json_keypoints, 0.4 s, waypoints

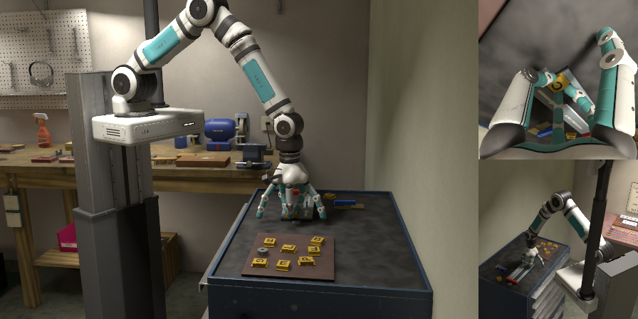R 590 130 26, 3 1 -100, -50 87 0, 22, tips 0 -20 145, 89 -29 145, 10 16 145, -11 16 145, -89 -29 145. Camera 1315 -916 475, -64 73 -22, 75 66 -3
{"arm": {"points": [586.4, 128.8, 146.1, 600.0, 112.0, 26.2, 579.1, 148.6, 26.1], "thumb": [0.0, -19.6, 145.4], "index": [89.2, -28.8, 144.8], "middle": [10.2, 15.5, 145.0], "ring": [-10.9, 15.6, 144.9], "little": [-88.7, -28.9, 144.9]}}

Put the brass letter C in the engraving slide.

{"arm": {"points": [585.5, 129.1, 146.1, 599.2, 112.1, 26.2, 578.1, 149.1, 26.1], "thumb": [0.0, -20.7, 145.4], "index": [89.4, -28.8, 144.7], "middle": [11.1, 15.8, 145.2], "ring": [-11.0, 16.6, 144.9], "little": [-89.6, -28.9, 145.0]}}
